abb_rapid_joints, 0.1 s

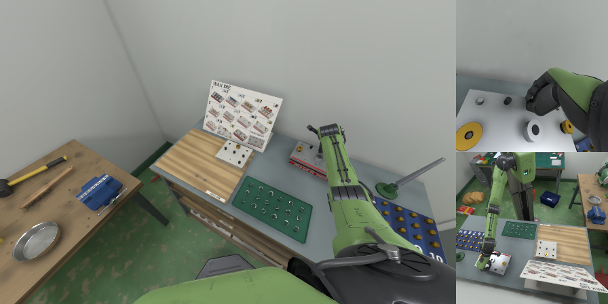R joints 32 37 59 -71 55, 561 -578 70, 3 -4 -100, 36 -93 5, 3, tips 15 38 124, 25 56 125, 6 57 125, -10 43 56. Torso joints 775. Base. Camera 126 -12 675, 63 -10 -77, -15 -99 0
MoveAbsJ [31.8,37.3,59.4,-70.8,54.9], vmax, fine, tool0;
g_MoveTo 3.2;
Set_thumb [14.8,38.0,123.9];
Set_index [24.5,55.5,124.9];
Set_middle [6.4,57.1,125.0];
Set_ring [-10.0,43.1,55.9];
Set_torso [774.6];
Set_base [0.0,0.0,0.0];

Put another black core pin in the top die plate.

MoveAbsJ [31.7,37.2,58.9,-70.1,54.8], vmax, fine, tool0;
g_MoveTo 0.0;
Set_thumb [16.2,50.2,119.8];
Set_index [22.6,48.7,122.3];
Set_middle [5.6,50.8,122.6];
Set_ring [-10.0,43.2,55.9];
